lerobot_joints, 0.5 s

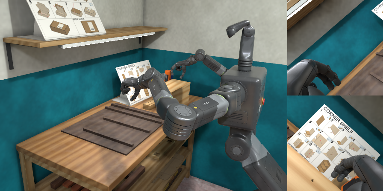R joints 38 64 -8 108 60 -74 17, 516 -405 228, 24 2 -97, 97 7 24, 52, tips 15 15 124, 23 82 125, 6 83 125, -10 40 65, -21 39 59. L joints 86 77 -68 126 58 -52 44, 496 270 272, 41 -11 -91, -88 23 -42, 38, tips 15 -20 124, 24 -73 125, 6 -73 125, -10 -40 66, -21 -39 60. Torso joints 263. Base. Camera -141 1244 689, 46 -82 -34, -86 -50 3
{"right_j1.pos": 37.7, "right_j2.pos": 64.2, "right_j3.pos": -7.9, "right_j4.pos": 108.2, "right_j5.pos": 60.4, "right_j6.pos": -74.0, "right_j7.pos": 17.0, "right_grip.pos": 55, "right_thumb_x.pos": 15.4, "right_thumb_y.pos": 15.0, "right_thumb_z.pos": 124.0, "right_index_x.pos": 23.3, "right_index_y.pos": 82.0, "right_index_z.pos": 125.2, "right_middle_x.pos": 6.4, "right_middle_y.pos": 82.7, "right_middle_z.pos": 125.3, "right_ring_x.pos": -9.9, "right_ring_y.pos": 40.1, "right_ring_z.pos": 65.4, "right_little_x.pos": -21.5, "right_little_y.pos": 39.4, "right_little_z.pos": 59.1, "left_j1.pos": 86.2, "left_j2.pos": 77.2, "left_j3.pos": -68.3, "left_j4.pos": 125.6, "left_j5.pos": 58.3, "left_j6.pos": -52.3, "left_j7.pos": 43.7, "left_grip.pos": 40, "left_thumb_x.pos": 15.3, "left_thumb_y.pos": -20.2, "left_thumb_z.pos": 124.5, "left_index_x.pos": 23.9, "left_index_y.pos": -73.4, "left_index_z.pos": 125.4, "left_middle_x.pos": 5.9, "left_middle_y.pos": -73.5, "left_middle_z.pos": 124.9, "left_ring_x.pos": -9.8, "left_ring_y.pos": -40.2, "left_ring_z.pos": 66.2, "left_little_x.pos": -21.2, "left_little_y.pos": -39.1, "left_little_z.pos": 59.7, "t1.pos": 263.2, "forward.pos": 0.0, "left.pos": 0.0, "turn_left.pos": 0.0}

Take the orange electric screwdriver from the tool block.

{"right_j1.pos": 72.4, "right_j2.pos": 50.0, "right_j3.pos": -24.7, "right_j4.pos": 64.8, "right_j5.pos": 58.8, "right_j6.pos": -84.7, "right_j7.pos": -9.4, "right_grip.pos": 64, "right_thumb_x.pos": 15.3, "right_thumb_y.pos": 8.3, "right_thumb_z.pos": 123.7, "right_index_x.pos": 23.5, "right_index_y.pos": 85.1, "right_index_z.pos": 125.0, "right_middle_x.pos": 6.3, "right_middle_y.pos": 85.4, "right_middle_z.pos": 125.8, "right_ring_x.pos": -10.0, "right_ring_y.pos": 40.2, "right_ring_z.pos": 66.1, "right_little_x.pos": -21.4, "right_little_y.pos": 39.5, "right_little_z.pos": 59.9, "left_j1.pos": 86.2, "left_j2.pos": 77.2, "left_j3.pos": -68.3, "left_j4.pos": 125.6, "left_j5.pos": 58.4, "left_j6.pos": -52.3, "left_j7.pos": 43.6, "left_grip.pos": 40, "left_thumb_x.pos": 15.4, "left_thumb_y.pos": -20.2, "left_thumb_z.pos": 124.5, "left_index_x.pos": 23.9, "left_index_y.pos": -73.6, "left_index_z.pos": 125.4, "left_middle_x.pos": 5.9, "left_middle_y.pos": -73.5, "left_middle_z.pos": 124.9, "left_ring_x.pos": -9.9, "left_ring_y.pos": -40.2, "left_ring_z.pos": 66.8, "left_little_x.pos": -20.5, "left_little_y.pos": -38.6, "left_little_z.pos": 59.8, "t1.pos": 263.1, "forward.pos": -0.1, "left.pos": 0.0, "turn_left.pos": 0.0}
